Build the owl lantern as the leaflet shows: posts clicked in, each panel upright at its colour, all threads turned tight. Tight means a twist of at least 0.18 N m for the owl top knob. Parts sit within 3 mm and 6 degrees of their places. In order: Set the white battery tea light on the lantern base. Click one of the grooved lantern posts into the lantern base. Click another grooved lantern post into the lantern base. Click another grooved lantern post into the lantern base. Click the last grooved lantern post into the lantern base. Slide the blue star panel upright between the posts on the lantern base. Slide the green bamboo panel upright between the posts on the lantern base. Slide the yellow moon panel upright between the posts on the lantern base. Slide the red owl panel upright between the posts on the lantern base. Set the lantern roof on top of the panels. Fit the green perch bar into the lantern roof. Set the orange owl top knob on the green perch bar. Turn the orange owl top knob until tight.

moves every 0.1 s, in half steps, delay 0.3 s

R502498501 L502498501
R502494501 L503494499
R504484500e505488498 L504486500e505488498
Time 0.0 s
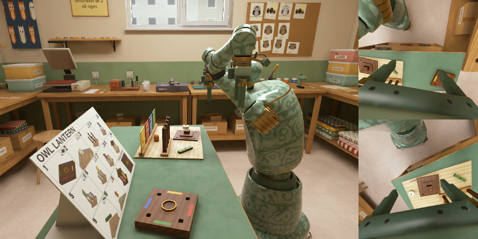C518 R540566541499600500486500401110e559522610 L553548442500600500485500401110e542525505

R505472498e510474497 L506472500e507476498
R507460498501500503500e517462496 L507460498499500502500e513466499
R504450500e519458494 L507452498e520458499
R502446501e522456493 L503446499e524454498
R502456501e518458496 L500454500e518460498
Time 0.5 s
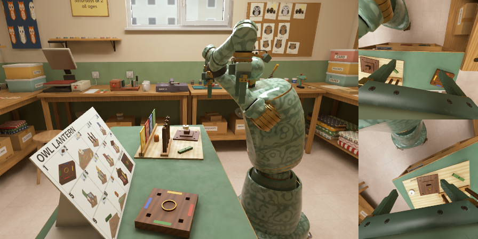C518 R541560541499600500486500401110e561517609 L554542442500600499485499401110e545520505

R503458499e517460496 L502460501e515462499
R501458498e517460496 L502458501501500503500e515462499
R500458500e517460496 L500458500e515462499
R500458500e517460496 L500458500500500500500e515462499
R500458500e515460495 L500458500e515462501
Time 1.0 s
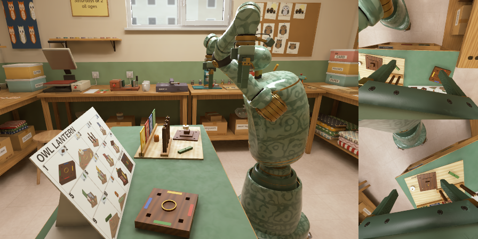C518 R541547541499600500486500401110e566505607 L554529442499600500485500401110e550508505

R500460500e514460497 L500460500e513462500
R500456500e517458496 L500456500e515460499
R500460500e514460497 L500458500e513462499
R500460500498500499500e512460496 L500460500e513462500
R498460499e513460494 L497460501e513462500
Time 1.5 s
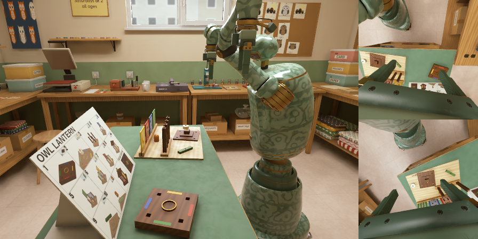C518 R541535541499600500486500401110e571493606 L554517442499600500485500401110e554497504

R498466499e510464495 L497464501e510466502
R497478501e505472498 L498476499501500498500e504476501
R497490501500500500500 L498488499
L497498501
hold
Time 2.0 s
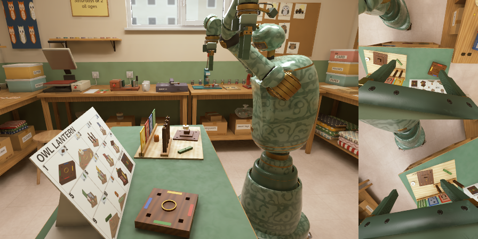C518 R541526541499600500486499401110e573483605 L553508442500600500485500401110e557488504

hold
hold
hold
B501500500
B504500500
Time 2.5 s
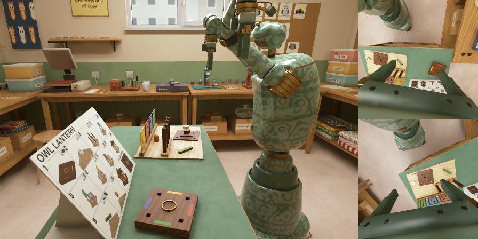C518 R540526541499600500486499401110e573483605 L553508442500600500485500401110e557488504

B507501501
B510502502
B514502502
B517502502
L500498500498500499500 B519502502
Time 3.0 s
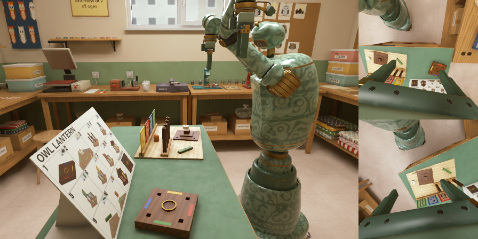C518 R538526541499600500486499401110e570483604 L551508442500600500485500401110e554488504

B520503502
B522503503
B524503503
B525503503
B524503503
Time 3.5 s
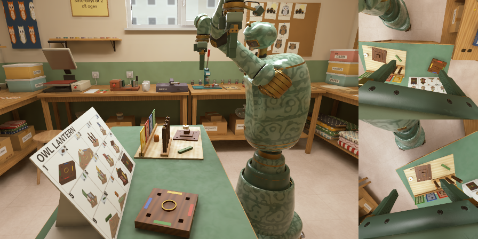C518 R527526540499600500487499401110e559483604 L541508441501600499486499401110e543488504

B524503503
B523503503
B522503503
B521503503
B519502502
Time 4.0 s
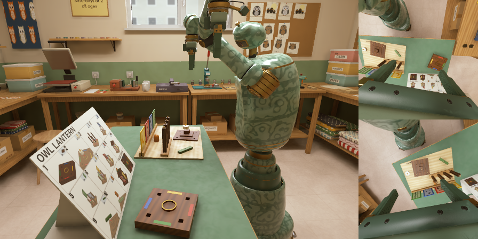C518 R513526539499600500488499401110e545483603 L528508440501600499487500401110e530488503

B516502502
B513502502
B510501501
B507501501
hold
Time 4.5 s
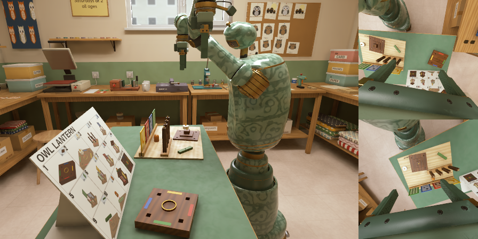C518 R503526538499600500489499401110e534483602 L519508439501600499488499401110e521488502

hold
hold
R502498501
hold
hold
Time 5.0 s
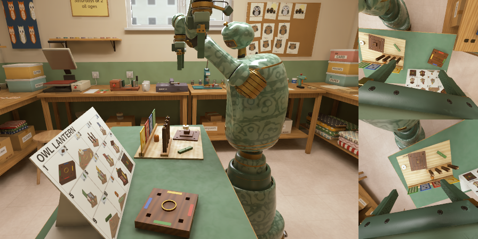C518 R502526538499600500489500401110e532483602 L518508439501600499488500401110e519488502

hold
R501498503
R499500515500504500500
R496500533500510500500
R494498562500518500500
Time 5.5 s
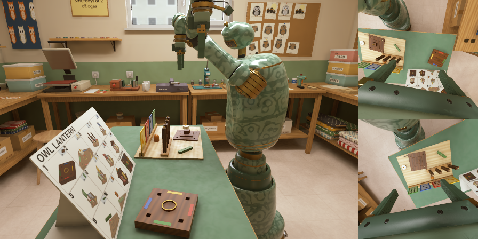C518 R501526538499600500489499401110e532483602 L518508439501600499488500401110e519488502

R490498588500524500500
R490498601500526500500
R489498603500528500500
R487498602500530500500
R487498604500530500500
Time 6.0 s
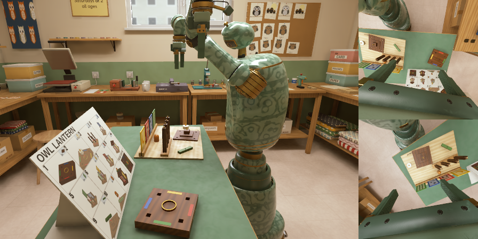C518 R499526557499600499472499404110e535484618 L518508439501600499488500401110e519488502

R488496605501530498500
R488498605503528499500
R487498604502528501500
R487496604500530500500
R488498605500530500500
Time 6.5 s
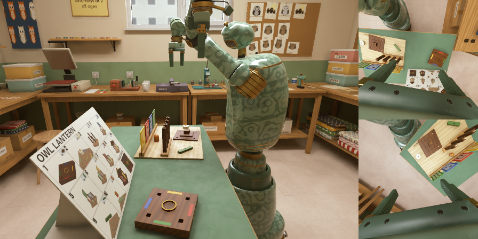C518 R496526585500600499446499416110e544486638 L518508439501600499488500401110e519488502

R487498604502528501500
R487496604502528501500
R487496602500530500500
R488498600500530500500
R488498594502526501500
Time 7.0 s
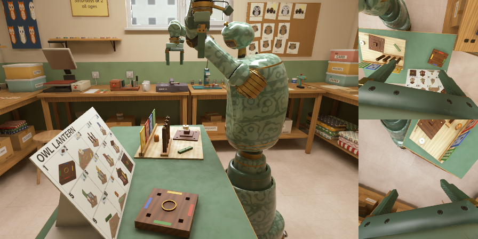C518 R492526614499600499425499434110e553490650 L518508439501600499488500401110e519488502

R490498571502520501500
R494496545502512501500
R497496520502506501500
hold
hold
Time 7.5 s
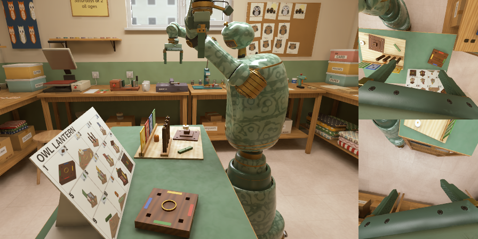C518 R490526636499600499413499451110e557492655 L518508439501600499488499401110e519488502

hold
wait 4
L503500499
L514502492500496496500
L531506480499488487500
R503498499 L551508468496478477500
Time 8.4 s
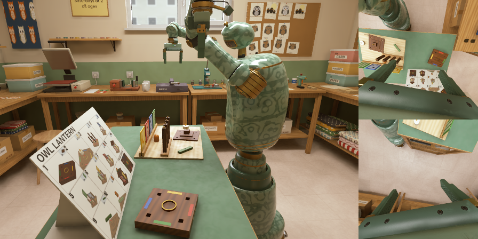C518 R489526637499600500412499452110e557492654 L518508439501600499488499401110e519488502

L574508462495470468500e462534454
L594504465494462459500e454546440
L612492476494454448500e454554429
L622474493493446440500e454568419
L623456520491438433500e457582409
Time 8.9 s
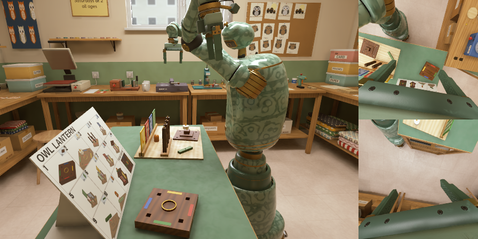C518 R489526636499600500412499452110e557492654 L534510431525597498511495401110e511495491

L606436553491432428500e466596397
L576420588490426424500e479604392
L534414620489418421500e495608387
L483422643486414424500e513608385
L428444657482412427500e534604382
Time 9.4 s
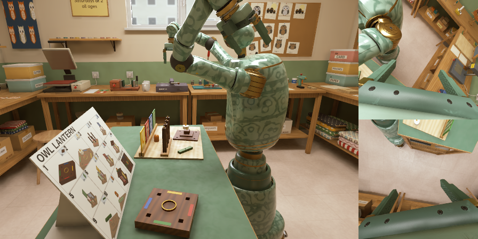C518 R489526636499600500412499452110e557492654 L563496440573565521554465424110e502517466

L380480656477410431500e549596388
L345526640472410438500e564582394
L326574616467414447500e574568400
L328618583460422453500e581550409
L342650550455432460500e583534420
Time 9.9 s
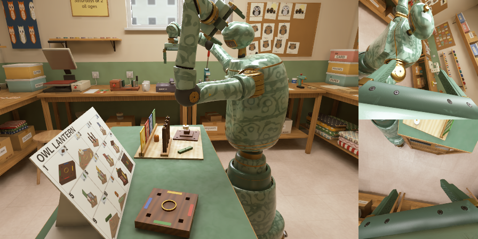C518 R489526637499600499412499452110e557492655 L536489483559527576549413493110e511543436

L369668519455440466500e581520432
L400670494456450470500e575510443
L430658476458460476500e564500454
L454638468464470482500e554494465
L473610469471478487500e541492475
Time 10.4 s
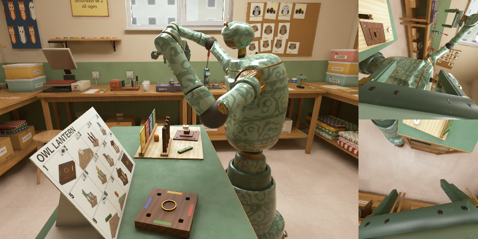C518 R489526636499600500412499452110e557492654 L503526492527544586510410543110e532551416

L488574476478486490500e528488483
L497540486487492495500e517492489
Le508498495
L501500498
hold
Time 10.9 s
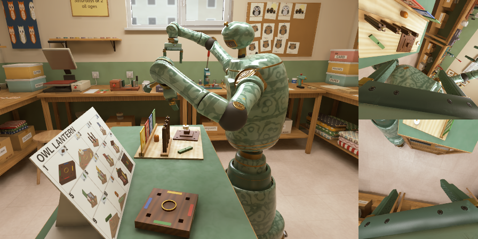C518 R489526636499600500412499452110e557492654 L496553486519561577489423563110e542550410

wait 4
L502498501
hold
hold
hold
L501500503
L498502510500502500500
L493504523502506501500
L491504541504510501500
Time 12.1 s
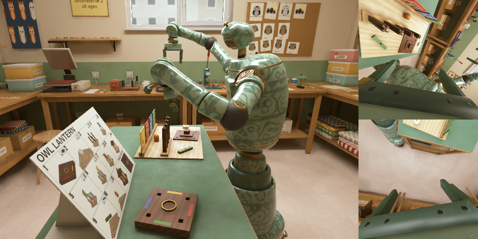C518 R489526636499600500412499452110e557492654 L496553486518561577489424564110e542550410

L488506560502516501500e445516537
L489506579499520502500e432510549
L493506598498524506500e422506565
L500504613495530509500e414496581
L509502623489532513500e412482593
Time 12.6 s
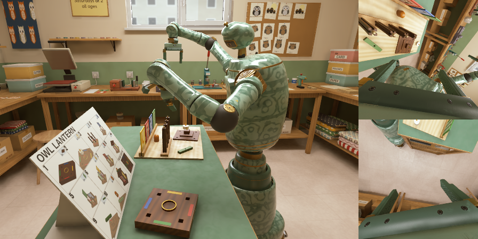C518 R489526636499600500412499452110e557492654 L493554497526560575496423563110e529553419

L519502631483534517500e416466605
L527502632477536521500e422448616
L538506627472534528500e435434623
L542512616468532533500e451426625
L541516601468530535500e469420623
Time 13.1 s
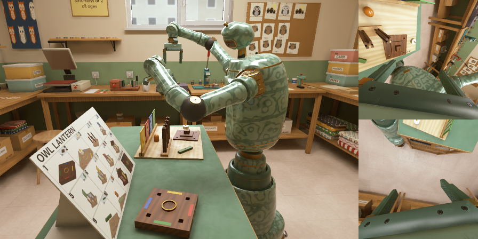C518 R489526636499600500412499452110e557492654 L496556530540571558524431568110e506546446

L537520584467528537500e485418618
L530522567468524539500e499424604
L523520552471518536500e509432589
L516518538475514533500e515444574
L509514527481512529500e517456558
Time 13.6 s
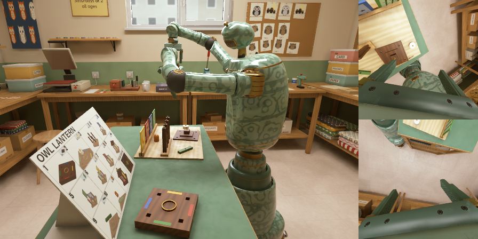C518 R489526637499600500412499452110e557492654 L506560558525594521562468571110e499525479

L504510517486508520500e514470542
L504506508493504512500e509480521
hold
L500498500500500500500
hold
